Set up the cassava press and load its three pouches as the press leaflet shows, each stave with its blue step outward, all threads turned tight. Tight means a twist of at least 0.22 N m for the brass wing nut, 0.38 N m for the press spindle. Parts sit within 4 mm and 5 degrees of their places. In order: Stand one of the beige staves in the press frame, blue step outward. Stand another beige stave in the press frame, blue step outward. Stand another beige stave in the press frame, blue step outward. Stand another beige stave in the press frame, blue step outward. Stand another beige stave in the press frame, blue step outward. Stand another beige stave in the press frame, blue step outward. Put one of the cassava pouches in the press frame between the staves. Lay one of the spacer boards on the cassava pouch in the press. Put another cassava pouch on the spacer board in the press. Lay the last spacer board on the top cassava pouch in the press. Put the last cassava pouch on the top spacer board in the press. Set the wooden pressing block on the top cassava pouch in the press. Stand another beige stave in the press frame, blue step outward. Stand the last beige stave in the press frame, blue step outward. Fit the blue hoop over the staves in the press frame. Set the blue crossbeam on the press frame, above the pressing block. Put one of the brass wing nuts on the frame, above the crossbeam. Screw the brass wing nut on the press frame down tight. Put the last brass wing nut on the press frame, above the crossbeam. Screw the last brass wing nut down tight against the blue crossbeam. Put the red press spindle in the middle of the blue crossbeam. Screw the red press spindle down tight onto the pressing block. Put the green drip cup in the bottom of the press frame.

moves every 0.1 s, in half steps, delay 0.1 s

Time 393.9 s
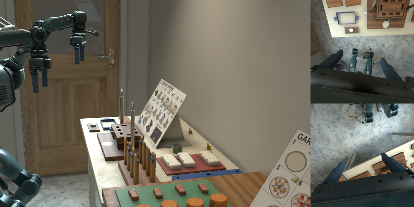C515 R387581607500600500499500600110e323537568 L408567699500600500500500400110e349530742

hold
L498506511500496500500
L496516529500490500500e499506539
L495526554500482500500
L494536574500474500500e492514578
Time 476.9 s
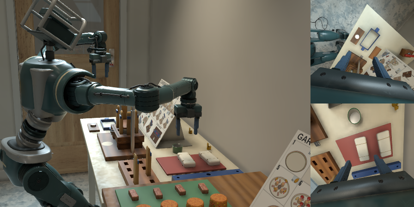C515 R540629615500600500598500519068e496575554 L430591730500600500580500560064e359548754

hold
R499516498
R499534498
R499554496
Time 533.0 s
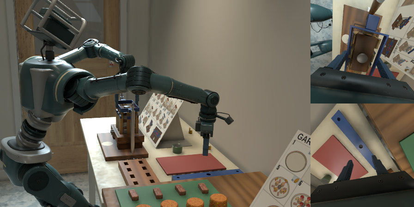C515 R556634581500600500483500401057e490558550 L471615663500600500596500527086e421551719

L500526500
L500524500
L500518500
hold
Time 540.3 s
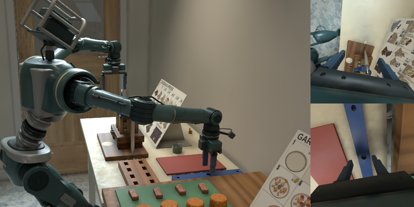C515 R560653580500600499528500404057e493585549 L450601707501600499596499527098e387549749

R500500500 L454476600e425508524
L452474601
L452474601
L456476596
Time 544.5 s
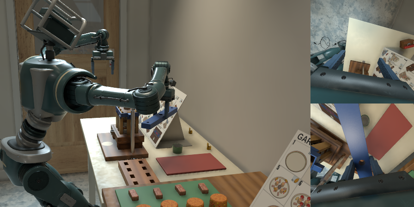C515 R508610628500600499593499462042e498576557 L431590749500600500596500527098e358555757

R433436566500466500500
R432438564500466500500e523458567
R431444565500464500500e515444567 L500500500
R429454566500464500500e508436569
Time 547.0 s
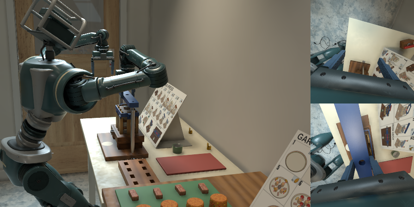C515 R472601663499600501597501525042e504561597 L431590749500600500596500527098e358556757

R497494495
R501496497
R503496505
R502498503
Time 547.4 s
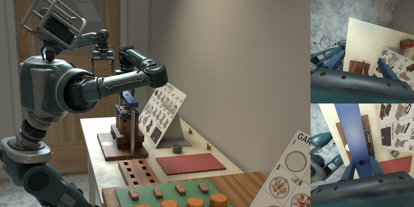C515 R472602662499600501597501526042e504562597 L431590749500600500596500527098e358556757

R499500498
R498500497
hold
hold
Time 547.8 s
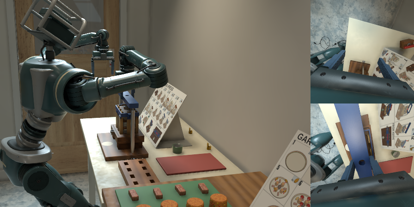C515 R472602662499600501597501526042e505562596 L431590749500600500596500527098e358556757

R500506500
R499516498
R499518498
R500512500
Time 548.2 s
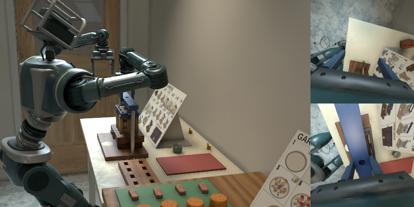C515 R472605663499600501597501526042e505563596 L431590749500600500596500527098e358556757

R500506500
hold
hold
R500504500500500500512
hold
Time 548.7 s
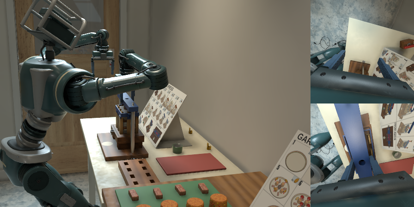C515 R472606663499600501597501525043e505564596 L431590749500600500596500527098e358555757

hold
hold
R500492500
R500476500
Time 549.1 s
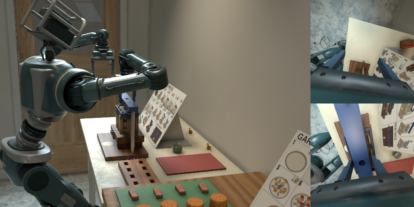C515 R472607663499600501597501525054e505564596 L431590749500600500596500527098e358556757

R500462500499500498500
R503452498e492470503
R509446496499500498500
R517442493499500498500
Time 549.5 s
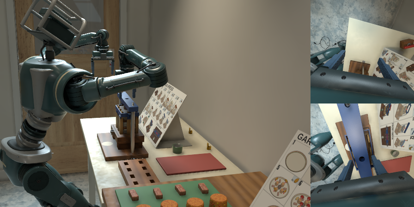C515 R472600662500600500597500526054e504560597 L431590749500600500596500527098e358555757

R521446491e487462484
R519456492e488464482
R511472495e492478488
hold
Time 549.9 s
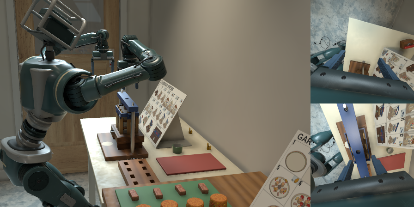C515 R475589661500600500597500526054e502553594 L430590749500600500596500527098e358556757

hold
hold
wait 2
B498498506
B495495518
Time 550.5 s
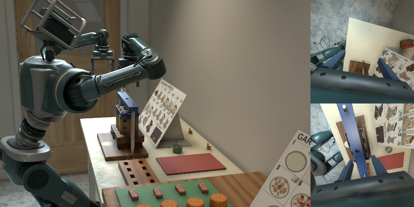C515 R476587661500600500597500526054e502552594 L430590749500600500596500527098e358555756

B491490533
B487486545
B484483556
B482480565
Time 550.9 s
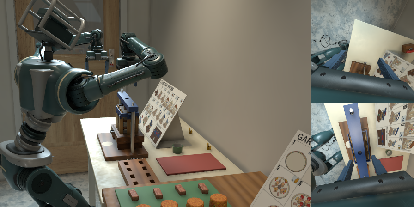C515 R472587664500600500593500536054e505553601 L418590747500600500593500537098e342556745

B481478572
B480476577
B479475579
B479475578
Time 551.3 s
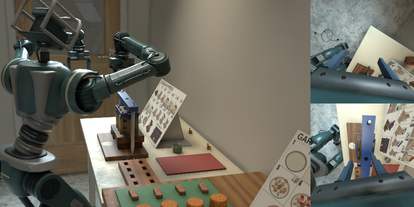C515 R464587669500600500585500552054e508553612 L395590741500600500585500553098e324556727

B480476576
B482478570
B483481563
B486484553
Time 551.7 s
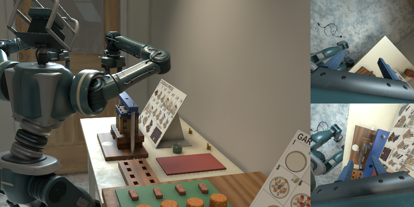C515 R454587672500600500572500570054e509552626 L371590727500600500571500570098e304556699

B489488543
B492491530
B495495516
hold
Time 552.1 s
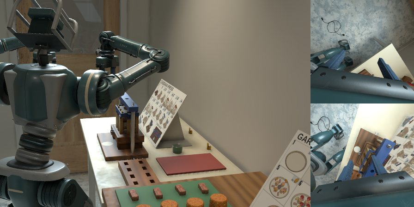C515 R447587673500600500562500579054e508552635 L358590717500600500561500579098e295556679

hold
hold
hold
hold
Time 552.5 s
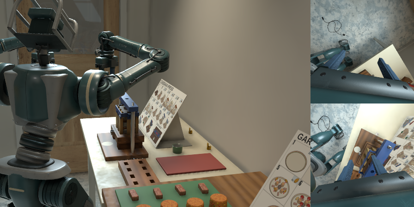C515 R447587673500600500562500579054e508552635 L357590717500600500561500579098e295555679

R523500502503504505482
R547500505508510509500
R575500508512514514500
R593498510516518516500
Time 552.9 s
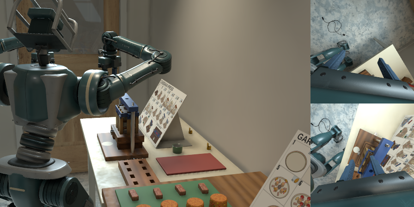C515 R452587674497600503564499577042e512555631 L357590717500600500561500580098e295556679

R606498511518520519500
R609498512519522518500
R608498515521522517500
R608498515520520516500
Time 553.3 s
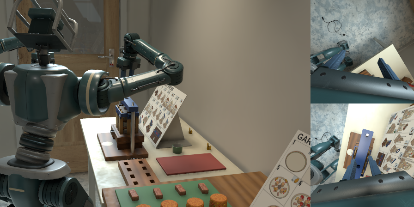C515 R475587676485597518576500565036e525566609 L357590717500600500561500579098e295556679

R610498513520520516500
R611498512522522514500
R611498512523522513500
R610496513523522513500
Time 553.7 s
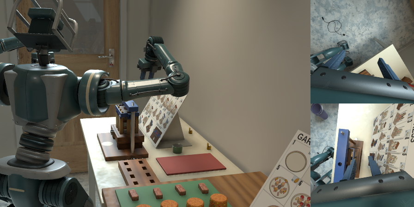C515 R499587679478591536585500553036e528573594 L357590717500600500561500579098e295556679

R613496514522522512500
R613498514524522511500
R613496514526522509500
R615496515526522509500
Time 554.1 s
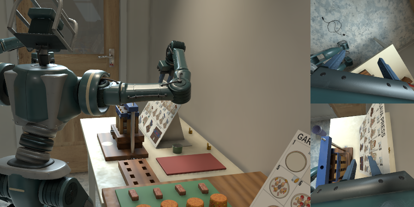C515 R522586682477581554592500539036e528576585 L357590717500600500561500580098e295556679

R615496515524522508500
R615498515526522507500
R612510517525522505500
R606524523525520505500
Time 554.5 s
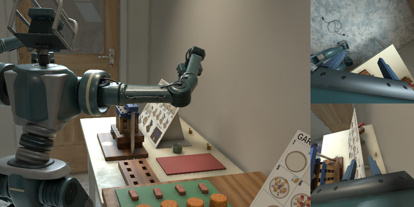C515 R546586684482569571597500524036e528577583 L357590717500600500561500580098e295556679

R583546531521516503500
R559564535516514502500e502504511
R529576536510508501500e502506513
R510584537506504501500e501508516 Le502498499
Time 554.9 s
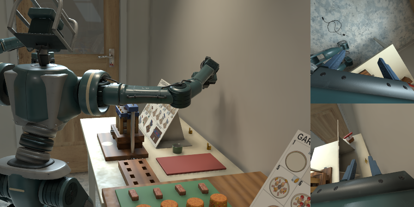C515 R562596691490558581599500513036e528579585 L357590717500600500561500579098e295555679

R496590537503502501500
R490584535
R486588533
R487586535
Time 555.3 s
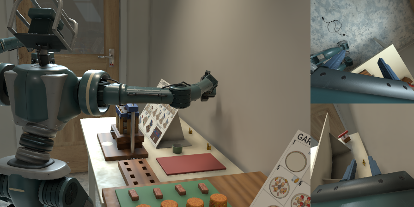C515 R562614698490556582599500512036e528582590 L357590717500600500561500579098e295555679

R489578531
R492566524
R493558522
R493558522
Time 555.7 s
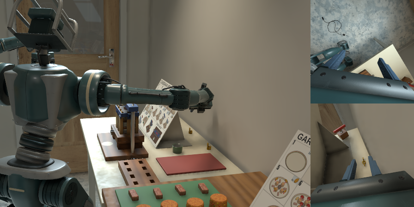C515 R560628704490556582599500512036e528585595 L357590717500600500561500579098e295555679

R494556523
R494556521
R494556521
R494556521
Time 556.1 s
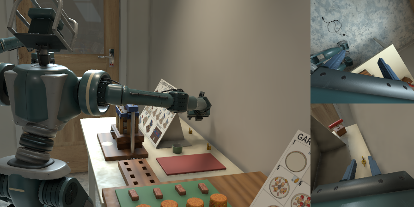C515 R559641709490556582599500512036e526591603 L357590717500600500561500579098e295555679

R495548518
R497536514
R497520507
hold
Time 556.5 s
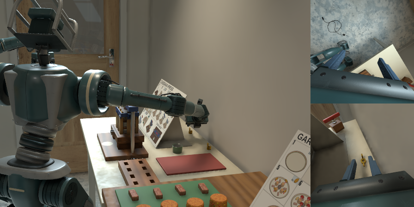C515 R558650712490556582599500512036e525596607 L357590717500600500561500580098e295555679

R500500500
hold
R499502503
R499514513500498500500
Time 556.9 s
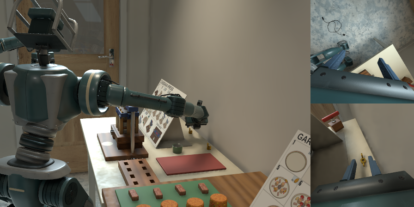C515 R558651712491556582599500512036e525596608 L357590717500600500561500580098e295555679

R497528521
R496536527500498500500
R497536524500498500500
R496530519
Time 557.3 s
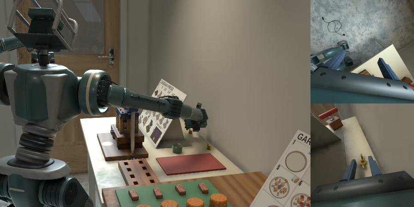C515 R557657717489556582599500513036e521601616 L357590717500600500561500580098e295555679

R497524514499500498476
R499516506
R501508502500500500500
hold
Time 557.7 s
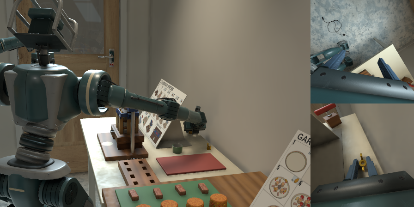C515 R557661719489557582599500513021e519604619 L357590717500600500561500579098e295555679

hold
hold
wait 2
R499484496
R499466491e519468475
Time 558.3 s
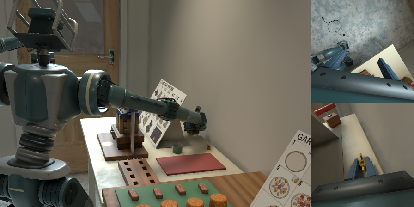C515 R557660719489557582599500514020e519603618 L357590717500600500561500580098e295555679

R503452486
R502448482
R505440475
R507428467
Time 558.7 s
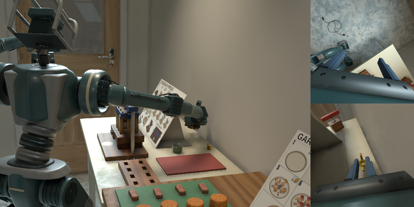C515 R557649715489557582599500513020e524595610 L357590717500600500561500579098e295555679

R508422461
R509420460
R508416466
R508414468
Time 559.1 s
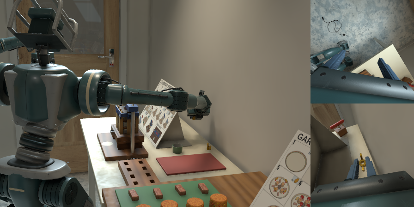C515 R559632707489557582599500513020e527586599 L357590717500600500561500580098e295555679

R506406472
R506398477
R504392485
R502390489
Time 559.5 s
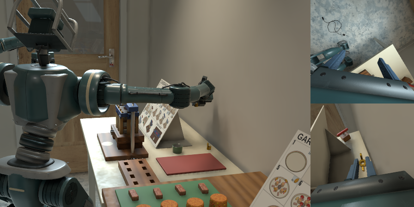C515 R560612702489557582599500514020e528581593 L357590717500600500561500580098e295555679

R502388492
R499390491
R483396492500496500500
R460406493500492500500
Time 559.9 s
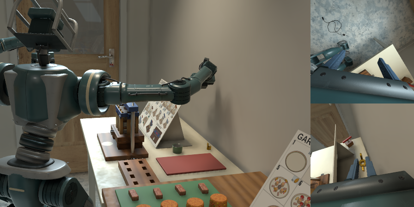C515 R560592700489557582599500514020e528577593 L357590717500600500561500580098e295555679

R429436494500486500500
R403468495500480500500
R389490495500478500500
R384498495500476500500
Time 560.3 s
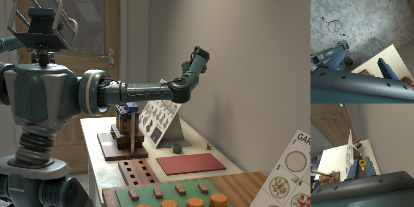C515 R541580699479557579596499526020e528576590 L357590717500600500561500579098e295555679

R384502495501476502500e498498482
R384504495499476503500
R383500494500476500500
R383502494500476500500
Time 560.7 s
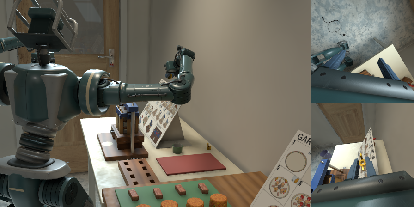C515 R520580698467557575592500540020e528575587 L357590717500600500561500579098e295555679

R386502494500478500500
R386504494500478500500
R389508495500480500500
R396512495499482503500
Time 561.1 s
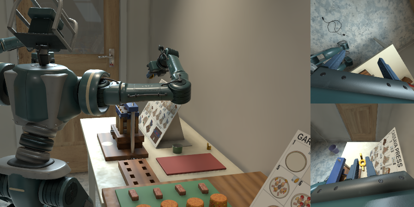C515 R493581697455557569583499555020e528575589 L357590717500600500561500580098e295555679

R410516495499486503500
R425518495500490500500e499492513
R432522495
R435524495500496500500
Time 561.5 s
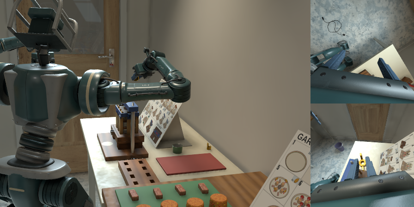C515 R476585696450557565579499561020e528574592 L357590717500600500561500580098e295555679

R437530496
R443530497
R452526496
R465518497
